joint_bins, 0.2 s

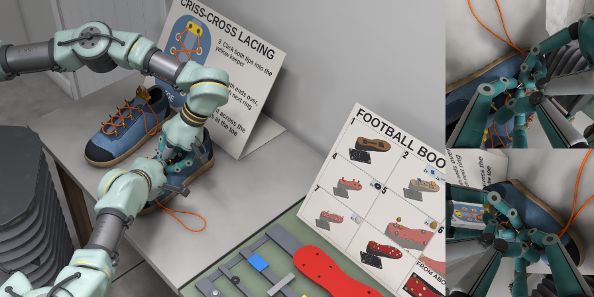R joints 88 44 -89 117 -106 41 29, 506 -14 94, 28 77 -58, -71 -24 -66, 10, tips 0 24 113, 6 5 145, -5 5 145. L joints 104 -4 -116 41 -89 131 -137, 519 -4 100, -46 -2 -89, -57 -75 32, 21, tips 0 -28 100, 12 -6 147, -12 -7 147. Torso joints 203. Base. Camera 533 -887 1000, 10 71 -70, 99 -14 0

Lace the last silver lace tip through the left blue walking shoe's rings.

128 128 128 128 128 128 128 27 128 128 128 128 128 128 128 128 128 128 128 128 128 128 128 128 37 128 128 129 128 128 128 128 128 128 128 128 128 128
